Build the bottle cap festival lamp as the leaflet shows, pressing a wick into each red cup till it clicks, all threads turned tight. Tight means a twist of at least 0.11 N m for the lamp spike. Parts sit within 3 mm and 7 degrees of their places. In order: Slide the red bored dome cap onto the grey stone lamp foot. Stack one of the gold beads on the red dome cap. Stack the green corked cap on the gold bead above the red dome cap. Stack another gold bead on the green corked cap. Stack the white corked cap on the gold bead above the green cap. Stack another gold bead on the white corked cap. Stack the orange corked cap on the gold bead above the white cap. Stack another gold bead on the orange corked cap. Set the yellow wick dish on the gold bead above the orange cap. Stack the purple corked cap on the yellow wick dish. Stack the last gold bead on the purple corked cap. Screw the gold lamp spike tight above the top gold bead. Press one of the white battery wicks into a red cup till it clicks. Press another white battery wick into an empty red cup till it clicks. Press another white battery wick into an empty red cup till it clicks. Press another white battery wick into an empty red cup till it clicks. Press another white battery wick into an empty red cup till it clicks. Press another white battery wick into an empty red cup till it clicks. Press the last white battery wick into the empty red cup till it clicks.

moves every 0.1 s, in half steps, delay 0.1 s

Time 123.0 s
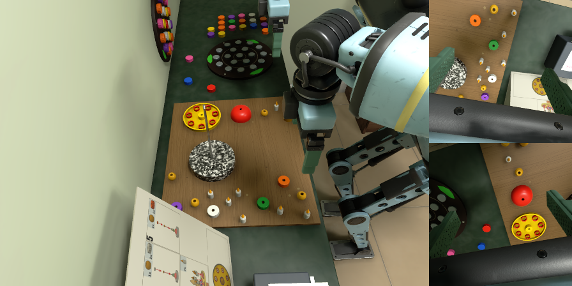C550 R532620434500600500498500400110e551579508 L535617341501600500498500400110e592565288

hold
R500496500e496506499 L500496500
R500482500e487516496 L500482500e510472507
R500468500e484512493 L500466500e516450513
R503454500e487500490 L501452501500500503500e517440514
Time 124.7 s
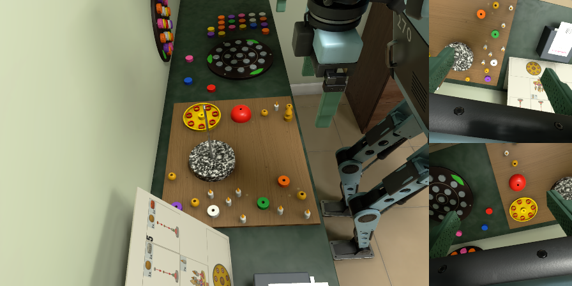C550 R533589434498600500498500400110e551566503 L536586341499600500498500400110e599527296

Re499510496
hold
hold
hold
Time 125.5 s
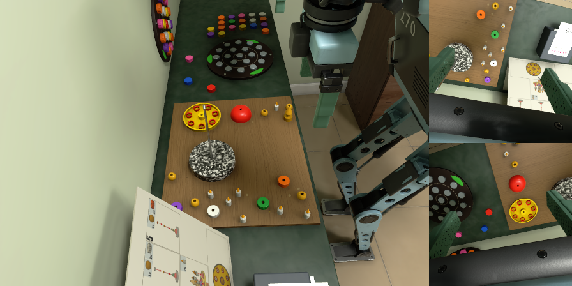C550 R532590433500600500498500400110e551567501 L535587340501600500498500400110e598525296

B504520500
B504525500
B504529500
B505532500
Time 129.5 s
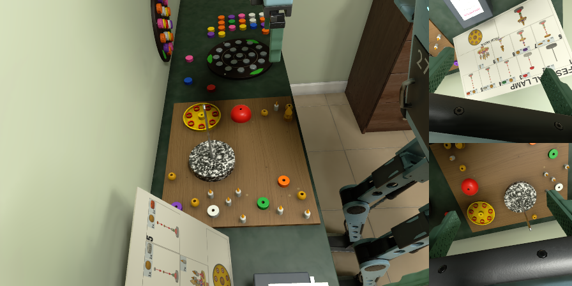C550 R524590388500600500498500400110e543567456 L530585255468594509441488420110e620544229

L493524485492542517500e512558479
L489528494489544517500e503560480
L483526503490546519500e498560482
L480526512490548519500e493558485
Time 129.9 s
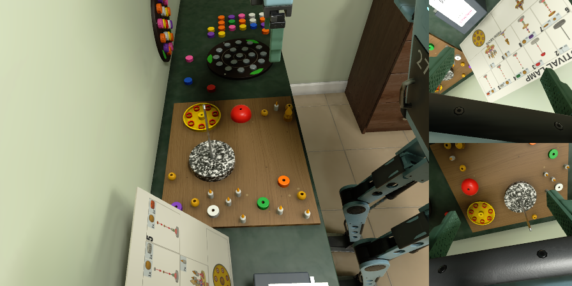C550 R524590388500600500498500400110e543567456 L528591252459590516421474444110e623557224

L478528520489548520500e483558489
L472522529488550521500e479556490
L468518539486550523500e470550493
L467514546483552523500e465540496
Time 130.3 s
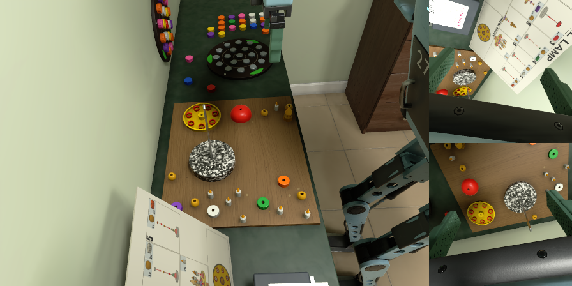C550 R524590388500600500498500400110e543567456 L523596257453585525412458478110e620570222

L467512551483552523500e458534498
L467506557482552524500
L465502561481552526500e453528502
L468496564478552526500e451520505
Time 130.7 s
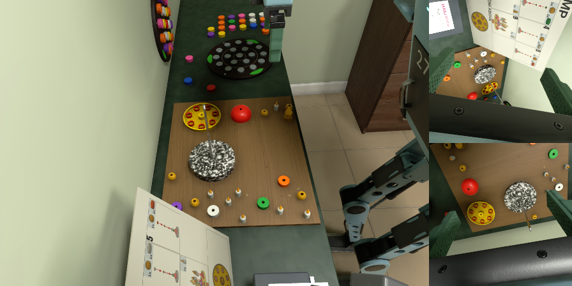C550 R524590388500600500498500400110e543567456 L516598269450580533420442518110e612578221

L470492565476552527500e452510506
L471492567473552527500e449502509
L474488567473550527500e449496512
L478482565473548527500e455490512
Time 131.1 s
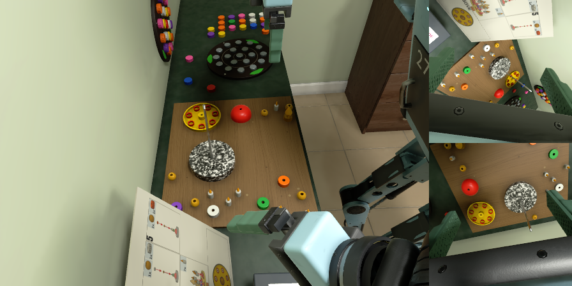C550 R524591388500600500498500400110e543567456 L509596283448576539448436556110e601581223

L482484564473546527500e455488515
L482482561471544527500e458482515
L485482558471542527500e459478516
L488480552471540524500e466472515
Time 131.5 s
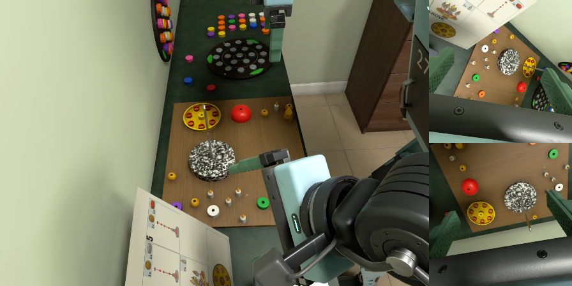C550 R524590388499600500498500400110e543567456 L505592298446574541489446583110e589576227

L492486548472538523500e468474516
L493480544472534523500e475468514
L495490540473532519500e475474514
L495482537475530520500e480468514
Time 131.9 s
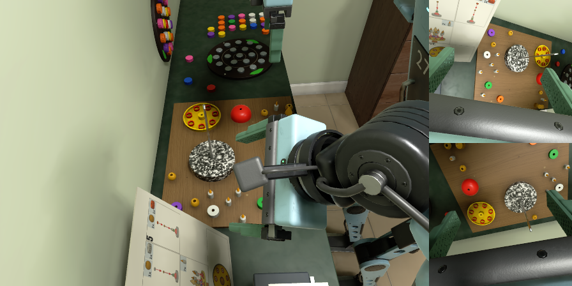C550 R524590388499600500498500400110e543567456 L503589308445573540520465592110e583570230

L496490530478526517500e485472513
L497486525479524516500e487470513
L499492521479520513500e489472511
L499492518482518513500e492474511
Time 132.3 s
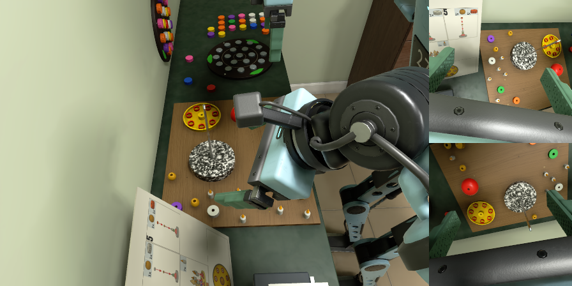C550 R524590388500600500498500400110e543567456 L503587313444573538538482591110e580566232

L499492516485516510500e492482509
L499492513486512509500e494484506
L497498509489510506500e494486506
L499492507492508506500e499486504
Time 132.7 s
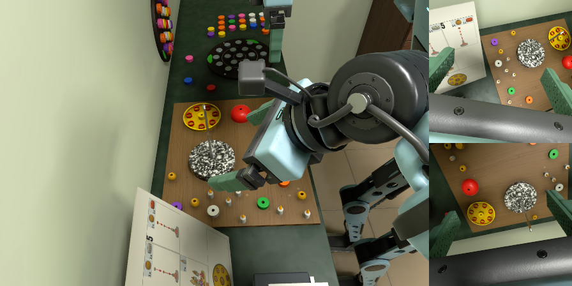C550 R524590388500600500498500400110e543567456 L503585316442573536548495587110e578561234

L500500503494506503500e499494501
L500500503497504503500
hold
hold
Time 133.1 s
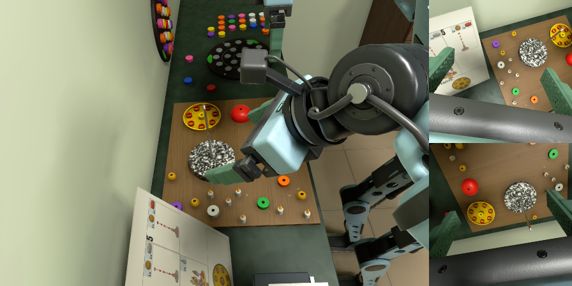C550 R524590388500600500498500400110e543567456 L502585317442573536552500585110e578559235

hold
R496518510500502497478e504500516
R492540523500506494500e510500530
R486562534500516486500e515500539
R485570541498522479500e519498544
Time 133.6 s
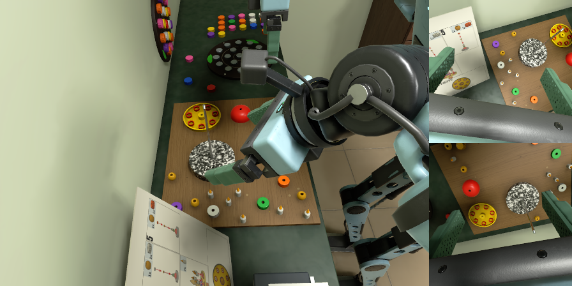C550 R523596391503600500495500400088e545566461 L502585317442573536552500586110e578559235

R482580547497526475500e515520542
R482580547494526475500e510538535
R482584547494526475500
R481580548493528476500
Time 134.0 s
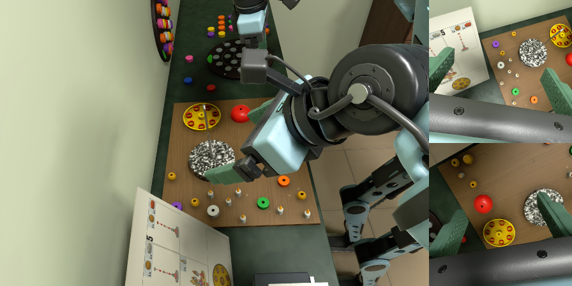C550 R520611399519598496478500402088e547571467 L502585317442573536552500586110e578560235

R481582548493528476500
R478580548491526477500
R477578550488526478500
R477576550488526478500
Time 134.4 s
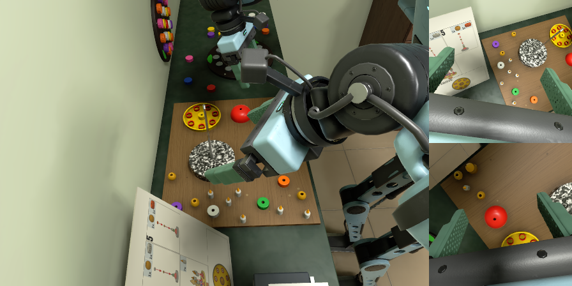C550 R515630411536592483457500410088e551585474 L502585317442573536552500586110e578559235

R477576550487526479500
R477576547487526479500
R479576541486526480500
R486572528484526482500
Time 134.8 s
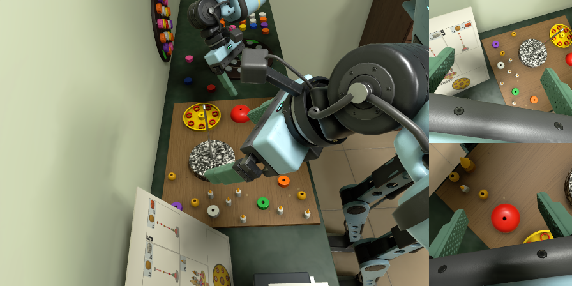C550 R510645420545584468442500419088e552593475 L502585317442573536552500586110e578559235

R495560514487522485500
R499544501490518490500
R500522497494510494500
hold
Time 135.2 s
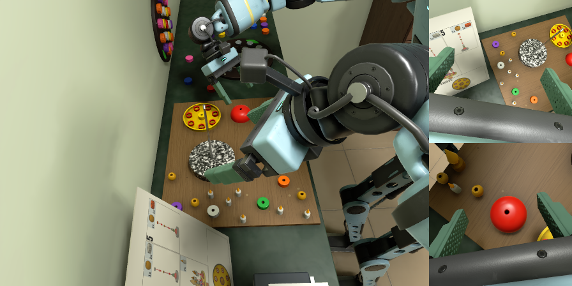C550 R508657424547574453429500429088e554602474 L502585317442573536552500586110e578559235

hold
hold
R503528494
R506554491
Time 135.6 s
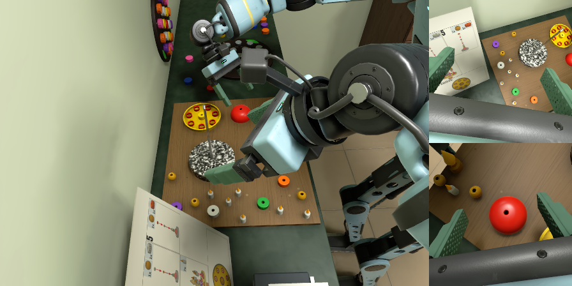C550 R508659424547573451428500430088e554603474 L502585317442573536552500586110e578559235

R507566490500500500500
R504558493
R506544494e500512492
R503526497e500504497
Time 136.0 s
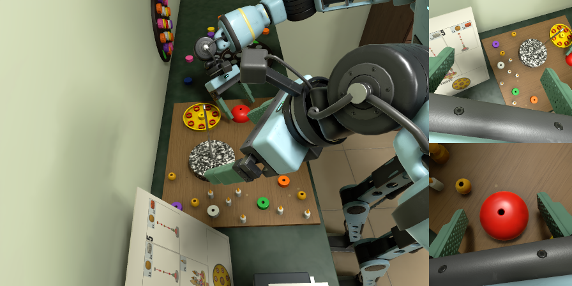C550 R510672422548573451428500430088e554608471 L502585317442573536552500586110e578559235

R501510499e501502499
R501504499
R500502500
hold
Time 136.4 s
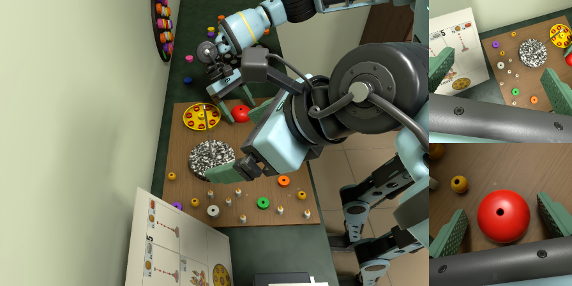C550 R510674421547573451428500430088e554609470 L502585317442573536552500586110e578559235

hold
R500498500499500501473
hold
R500500500
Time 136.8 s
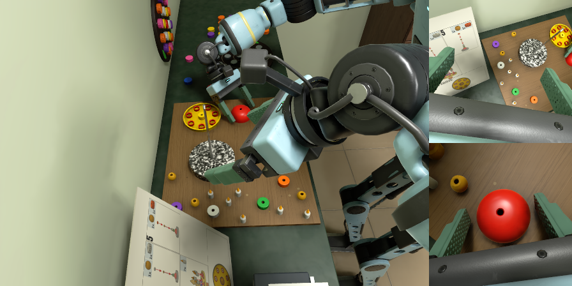C550 R510674421547573451428499430074e554609470 L502585317442573536552500586110e578560235

hold
hold
hold
hold
R499484499500504500500
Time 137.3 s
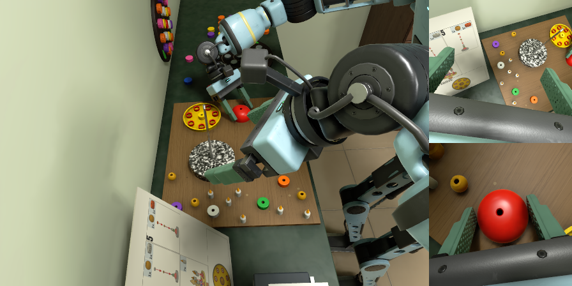C550 R510674421547573451428499430064e554609470 L502585317442573536552500586110e578560235

R497464497500510500500
R494442492501520501500
R493428482501530499500
R487418473500534500500
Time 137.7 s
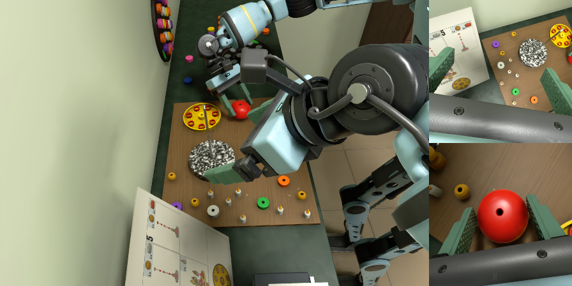C550 R509667420543574448423500436063e556606475 L502585317442573536552500586110e578560235

R484418468500536500500
R483420461499536499500
R480420455499536499500
R478422454500536500500e503464514
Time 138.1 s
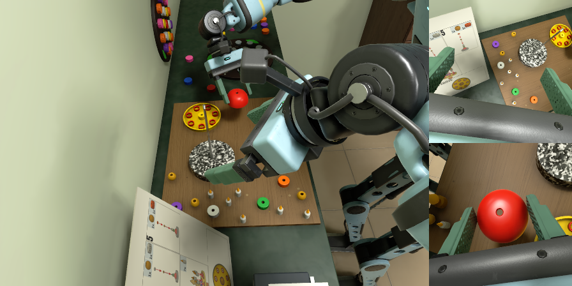C550 R506650414528574439409500459063e559600482 L502585317442573536552500586110e578560235

R478422454500536500500e500460511
R480422455500536500500
R480424455500536500500
R478422454500536500500
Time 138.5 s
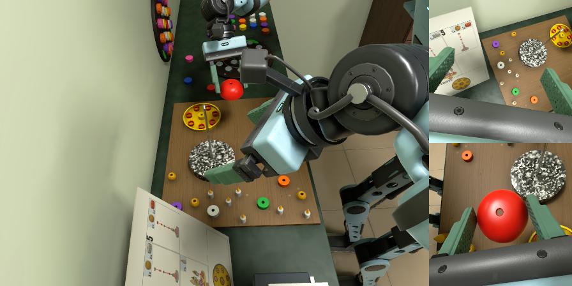C550 R501631403509574433401500487063e559590485 L502585317442573536552500586110e578560235

R477426452499536499500
R474438449500536500500
R471452449500534500500
R473472456499530501500
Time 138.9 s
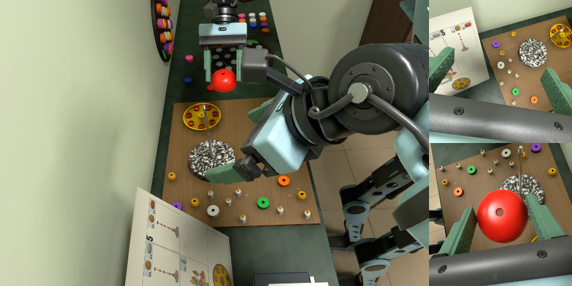C550 R497618394493574433401500511063e557584483 L502585317442573536552500586110e578560235

R477488469499524501500
R488496483500512500500
R497498494500504500500
hold
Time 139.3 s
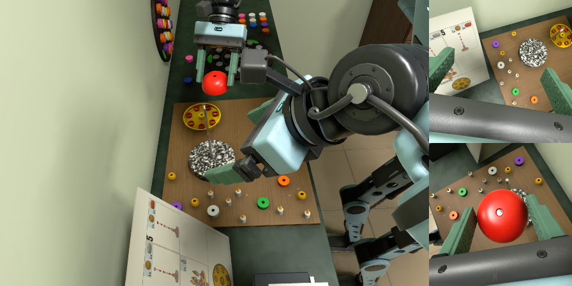C550 R493614386482574435404500527063e554581479 L502585317442573536552500586110e578560235

hold
R488502480497500500500
R475504459
R471504449e471494455
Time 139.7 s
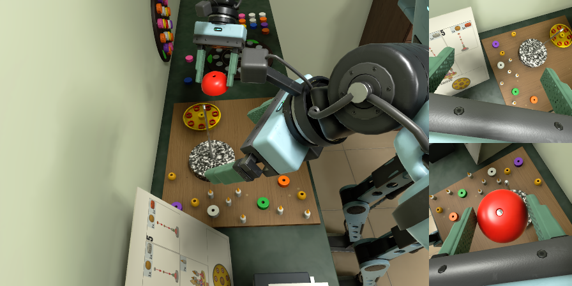C550 R492614385481573434404500528063e553581478 L503585317442573536552500586110e578560235

R471502452
R480506466
R490512482
R497522494
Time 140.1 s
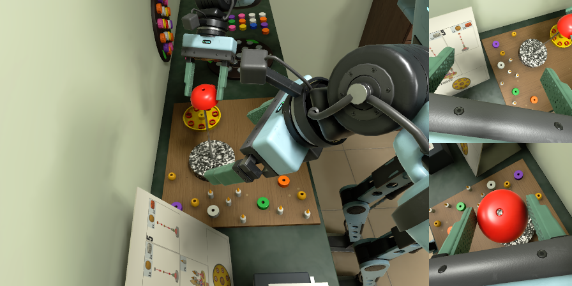C550 R486615375482573434404501527063e548581469 L502585317442573536552500586110e578560235

R499530499
R500534500
R500532500
R500526500
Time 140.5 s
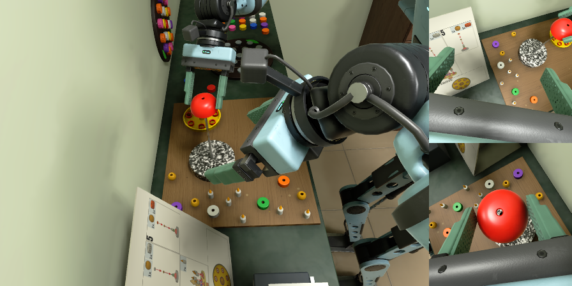C550 R486621374481573434404500527063e547584468 L502585317442573536552500586110e578560235

R501520501
R500516500
R500522500
R500534500
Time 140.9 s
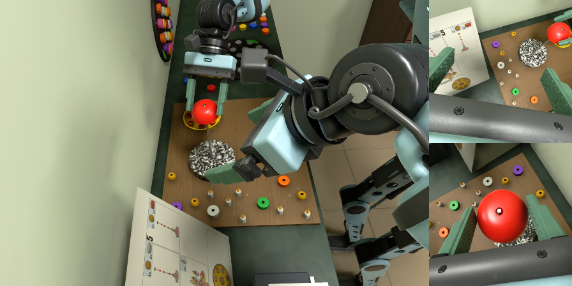C550 R486625375481573434404500527063e547586468 L502585317442573536552500586110e578560235

R500550500
R500572500
R500590500
R500600500
